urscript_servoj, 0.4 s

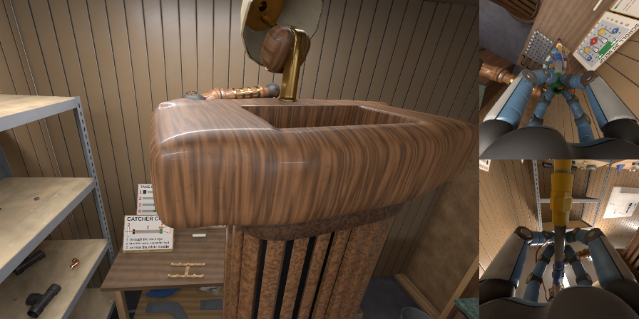R joints 71 30 -64 78 117 -101 -135, 590 -257 469, -3 100 1, -73 -3 68, 27, tips 0 -23 177, 24 3 177, 2 23 178, -22 -2 177. L joints -6 101 -86 79 100 -95 -29, 589 -253 731, 1 -1 -100, 41 91 -1, 21, tips 0 16 178, 19 2 177, -2 -24 178, -20 -2 177. Torso joints 743. Base. Camera -453 298 1127, 86 -33 -39, -33 -94 5
servoj([1.2394, 0.5197, -1.1210, 1.3679, 2.0458, -1.7632, -2.3562]) # right
rq_move(220) # right
set_thumb([0.000, -0.023, 0.177]) # right
set_index([0.024, 0.003, 0.177]) # right
set_middle([0.002, 0.023, 0.178]) # right
set_ring([-0.022, -0.002, 0.177]) # right
servoj([-0.0977, 1.7692, -1.4968, 1.3745, 1.7469, -1.6665, -0.5075]) # left
rq_move(228) # left
set_thumb([0.000, 0.016, 0.178]) # left
set_index([0.019, 0.002, 0.177]) # left
set_middle([-0.002, -0.024, 0.178]) # left
set_ring([-0.020, -0.002, 0.177]) # left
set_torso([0.743])
set_base([0.000, 0.000, 0.0000])

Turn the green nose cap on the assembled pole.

servoj([1.2425, 0.5181, -1.1215, 1.3747, 2.0442, -1.7625, -2.3513]) # right
rq_move(240) # right
set_thumb([0.001, -0.016, 0.174]) # right
set_index([0.012, -0.002, 0.171]) # right
set_middle([-0.002, 0.013, 0.173]) # right
set_ring([-0.012, 0.002, 0.172]) # right
servoj([-0.1015, 1.7669, -1.4907, 1.3724, 1.7449, -1.6820, -0.5051]) # left
rq_move(248) # left
set_thumb([0.000, -0.010, 0.161]) # left
set_index([-0.017, 0.000, 0.152]) # left
set_middle([0.000, 0.016, 0.152]) # left
set_ring([0.014, 0.000, 0.154]) # left
set_base([0.000, 0.000, -0.0002])
